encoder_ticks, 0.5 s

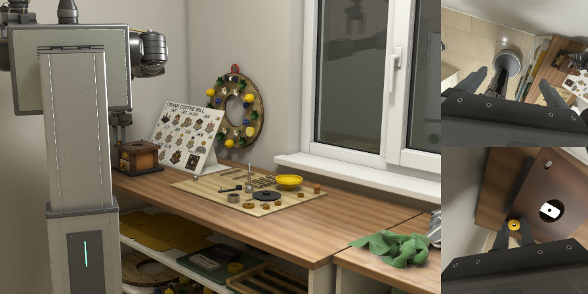R joints 78 13 -97 52 -75 -3 -24, 628 -197 134, 0 0 -100, -47 -89 0, 23. L joints 147 24 -109 118 -71 48 -149, 399 164 563, 0 0 -100, 47 -88 0, 110. Torso joints 875. Base. Camera -1807 42 666, 94 -27 -23, -28 -96 -1
2939,2201,941,2637,1194,2014,1780,23,3716,2324,808,3386,1245,2595,349,110,875,0,0,2048

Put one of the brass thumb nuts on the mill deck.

2924,2196,979,2612,1175,1991,2519,0,3716,2323,809,3387,1245,2595,351,110,875,0,0,2048
